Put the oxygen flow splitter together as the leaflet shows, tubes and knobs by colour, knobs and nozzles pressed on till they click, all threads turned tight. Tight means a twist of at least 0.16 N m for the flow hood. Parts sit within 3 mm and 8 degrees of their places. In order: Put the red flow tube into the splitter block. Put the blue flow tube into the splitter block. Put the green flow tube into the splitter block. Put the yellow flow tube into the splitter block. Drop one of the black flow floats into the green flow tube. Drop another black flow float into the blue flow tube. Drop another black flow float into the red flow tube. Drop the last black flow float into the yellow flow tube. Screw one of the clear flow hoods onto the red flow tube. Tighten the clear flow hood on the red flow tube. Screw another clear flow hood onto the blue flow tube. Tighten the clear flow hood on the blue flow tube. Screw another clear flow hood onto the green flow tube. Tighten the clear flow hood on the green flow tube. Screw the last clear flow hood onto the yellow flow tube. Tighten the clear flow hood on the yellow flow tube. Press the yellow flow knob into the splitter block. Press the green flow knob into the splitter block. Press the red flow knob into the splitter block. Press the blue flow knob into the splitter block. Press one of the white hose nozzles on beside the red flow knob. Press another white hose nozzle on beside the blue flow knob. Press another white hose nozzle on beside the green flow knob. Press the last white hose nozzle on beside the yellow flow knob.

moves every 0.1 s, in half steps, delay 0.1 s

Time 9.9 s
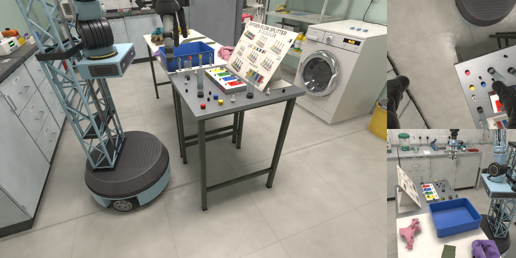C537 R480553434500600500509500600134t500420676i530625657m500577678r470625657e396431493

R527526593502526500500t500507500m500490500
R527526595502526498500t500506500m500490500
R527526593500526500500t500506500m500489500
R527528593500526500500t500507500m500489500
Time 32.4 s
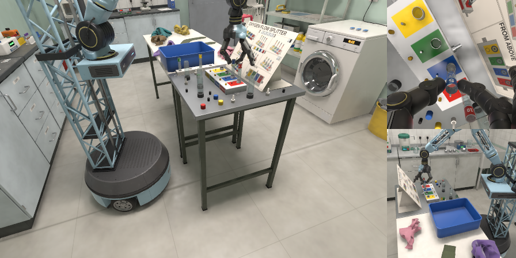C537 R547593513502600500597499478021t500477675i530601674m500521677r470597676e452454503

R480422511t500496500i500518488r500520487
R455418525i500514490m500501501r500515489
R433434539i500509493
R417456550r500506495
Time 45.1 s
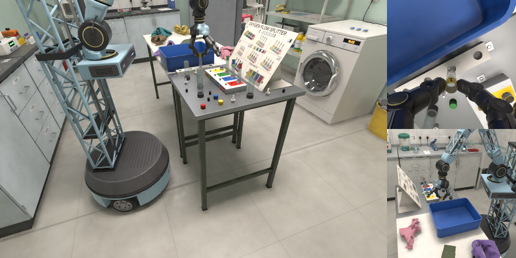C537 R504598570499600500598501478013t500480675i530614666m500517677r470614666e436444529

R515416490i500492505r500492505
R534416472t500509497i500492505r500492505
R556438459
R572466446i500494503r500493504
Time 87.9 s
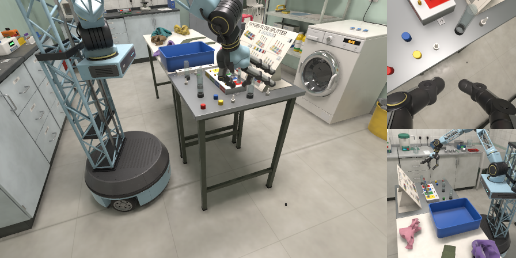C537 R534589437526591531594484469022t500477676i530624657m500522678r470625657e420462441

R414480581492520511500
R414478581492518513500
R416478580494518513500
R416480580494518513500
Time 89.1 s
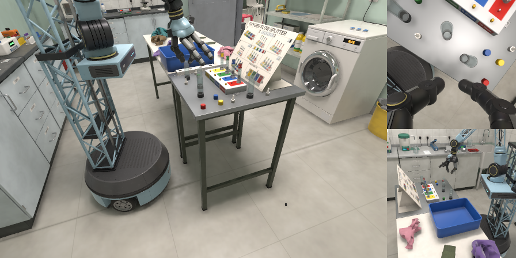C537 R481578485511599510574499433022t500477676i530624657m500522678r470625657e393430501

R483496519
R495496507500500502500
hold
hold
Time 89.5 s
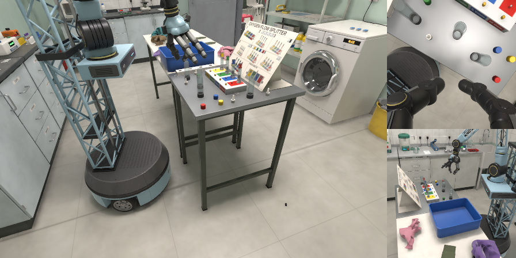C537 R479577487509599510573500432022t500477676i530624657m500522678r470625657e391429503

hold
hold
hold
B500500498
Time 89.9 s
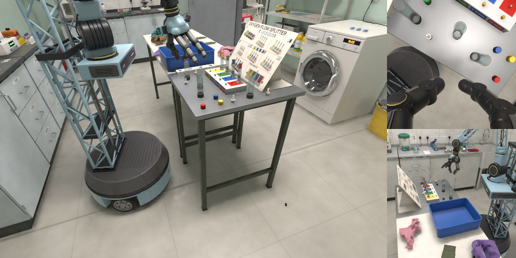C537 R479577487509599510573500432022t500477676i530624657m500522678r470625657e391429503

B500500493
B500500486
B500500477
B500500470
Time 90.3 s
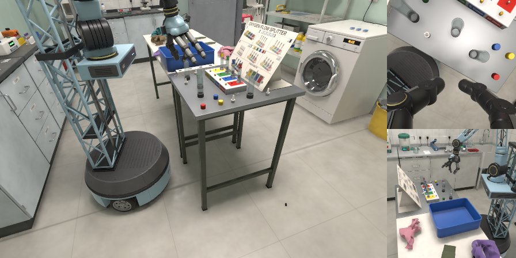C537 R478577482510599510570500429022t500477676i530624657m500522678r470625657e391429502

R500500498 B500500462
B500500456
B500500449
B500500443
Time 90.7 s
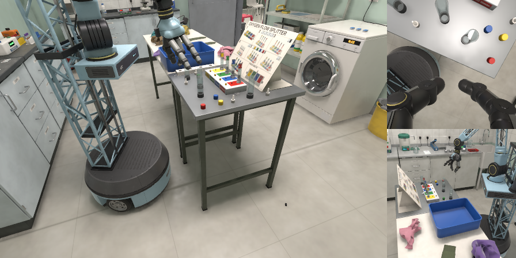C537 R473577469511599509562500421022t500477676i530624657m500522678r470625657e389429498

B500500437
R500500498 B500500432
B500500428
B500500424
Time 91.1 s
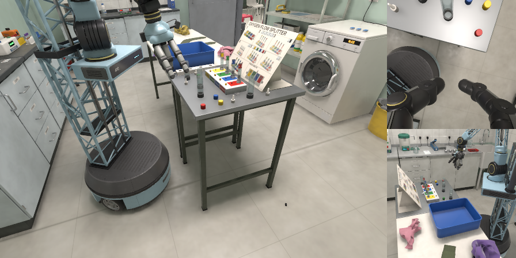C537 R463577448512599507546500411022t500477676i530624657m500522678r470625657e386429493

B500500421
B500500418
B500500416
B500500415
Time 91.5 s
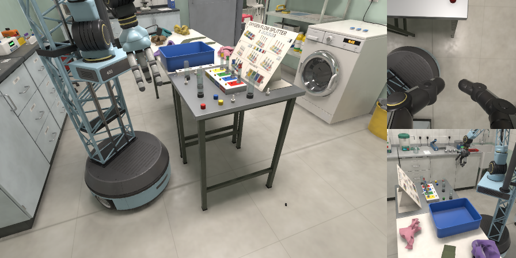C537 R445577427513599504525500403022t500477676i530624657m500522678r470625657e380429488

B500500415
B500500415
B500500416
B500500418
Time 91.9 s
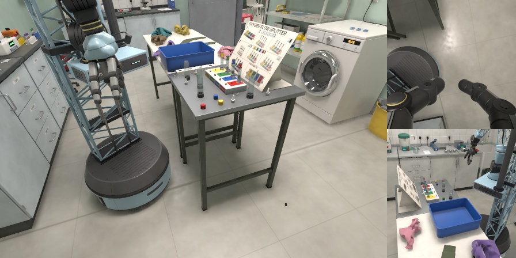C537 R422577409514599501501500400022t500477676i530624657m500522678r470625657e373429484

B500500421
B500500424
B500500428
B500500433
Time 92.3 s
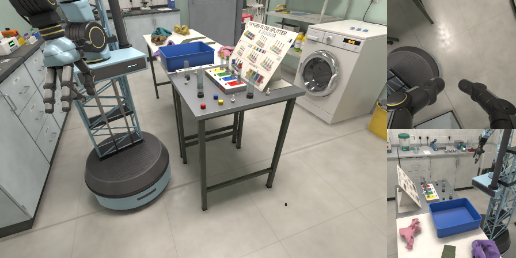C537 R395577397514599497477500403022t500477676i530624657m500522678r470625657e366429482

B500500438
B500500443
B500500449
B500500456
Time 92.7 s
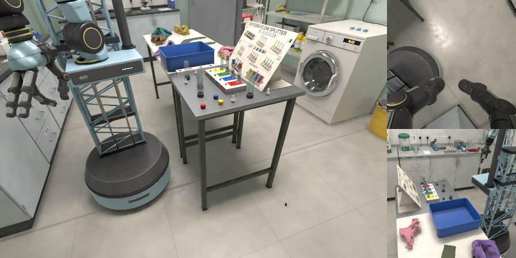C537 R376577393513599495462500408022t500477676i530624657m500522678r470625657e361429481

R502500502 B500500463
B500500470
B500500477
B500500485
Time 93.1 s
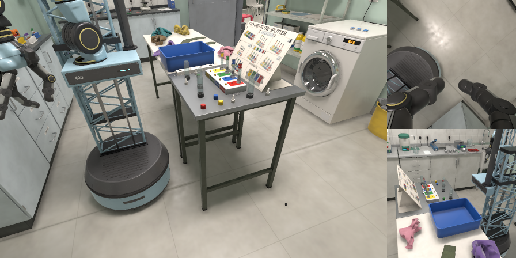C537 R367577393513599494455500411022t500477676i530624657m500522678r470625657e358429482

R502500500 B501500493
B503500498
B509500500
B517500501
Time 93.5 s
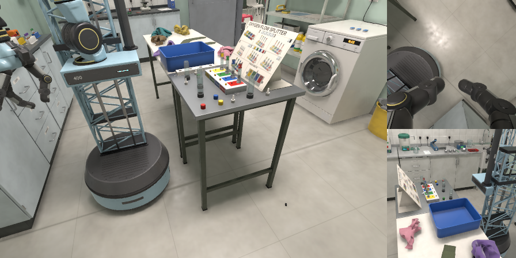C537 R366577391513599494454500411022t500477676i530624657m500522678r470625657e358429480

B526500501
B533500500
B541500500
B548500500
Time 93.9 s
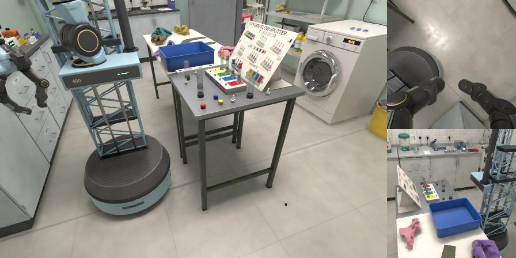C537 R370577379513599494454500411022t500477676i530624657m500522678r470625657e362429468

B554500500
B560500500
B565500500
B569500500
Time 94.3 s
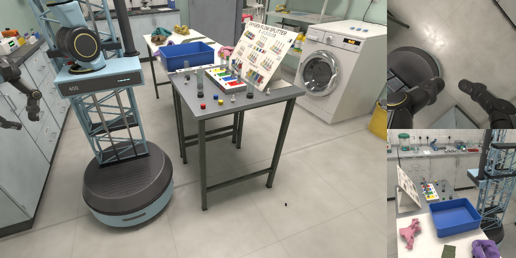C537 R377577357513599494454500411022t500477676i530624657m500522678r470625657e369429445

B572500500
B575500500
B577500500
B577500500
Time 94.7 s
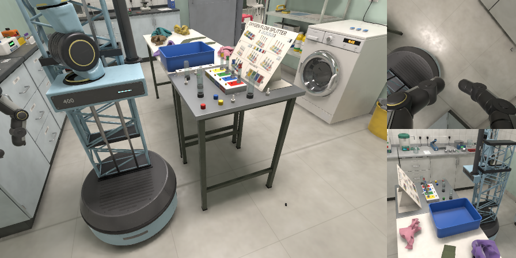C537 R386577328513599494454500411022t500477676i530624657m500522678r470625657e378429417

B577500500
B575500500
B573500500
B570500500
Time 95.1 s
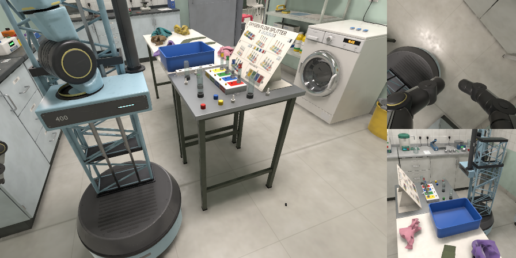C537 R396577298512599494454500411022t500477676i530624657m500522678r470625657e387429387

B567500500
B562500500
B557500500
B551500500
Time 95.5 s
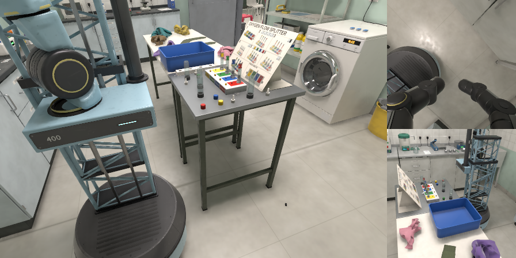C537 R403577274512599494454500411022t500477676i530624657m500522678r470625657e395429363

B544500500
B536500500
B529500500
B521500500
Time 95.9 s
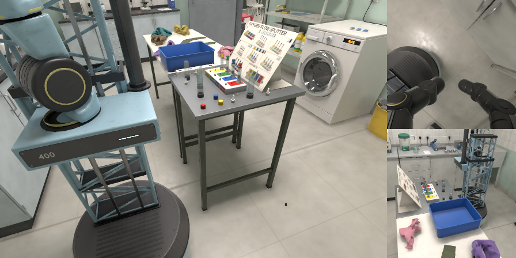C537 R408577259512599494454500411022t500477676i530624657m500522678r470625657e399429348

B513500500
B505500501
B501500504
B501500509
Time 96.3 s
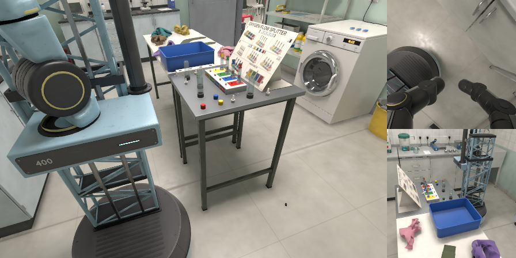C537 R409577256513599494455500411022t500477676i530624657m500522678r470625657e401429345

B502500516
B504500522
B505501528
B506501533
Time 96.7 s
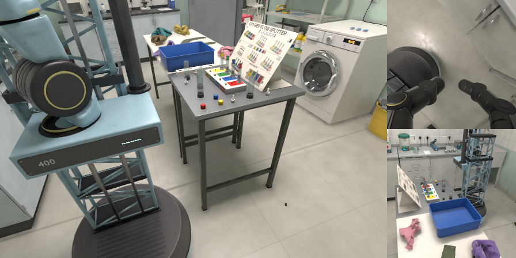C537 R417577255513599495459500409022t500477676i530624657m500522678r470625657e403429343

R502500500 B507501539
B508501544
B510501550
B511501554
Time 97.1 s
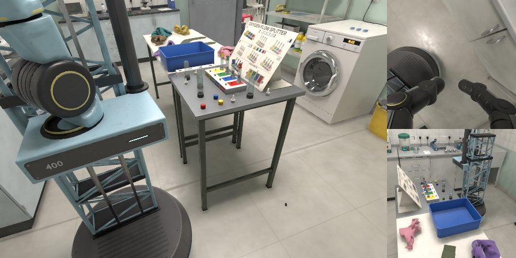C537 R433577255513599496471500404022t500477676i530624657m500522678r470625657e408429341

B511501559
B512501563
R500500502 B513501568
B514501571
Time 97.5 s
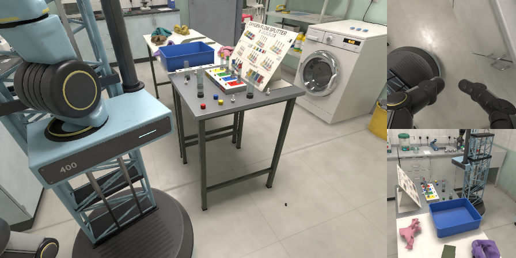C537 R456577257514599499488500401022t500477676i530624657m500522678r470625657e417429338

B514501574
B514502577
R502500500 B515502580
B516502582
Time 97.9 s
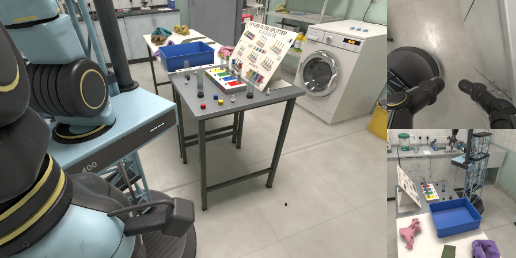C537 R487577268514599502513500401022t500477676i530624657m500522678r470625657e428429336

B516502583
B516502584
B516502585
B516502586
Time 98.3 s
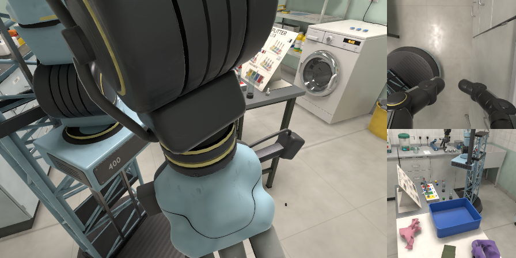C537 R511577283513599505534500406022t500477676i530624657m500522678r470625657e440429337

B516502586
B516502585
B516502584
B516502583
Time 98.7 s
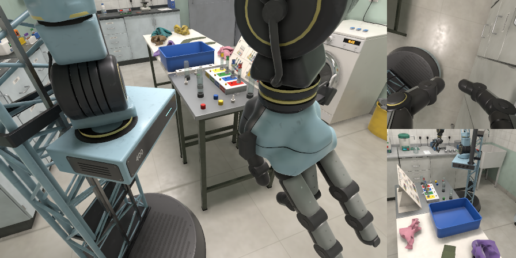C537 R536577309511599508558500419022t500477676i530624657m500522678r470625657e451429341

B515502581
B514502579
B514502577
B514502574
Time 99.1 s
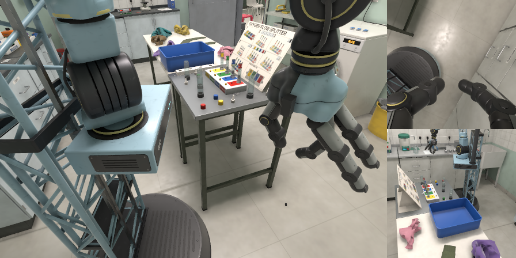C537 R549577331509599510573500432022t500477676i530624657m500522678r470625657e461429347

B513502570
B512502566
B511502562
B511502558
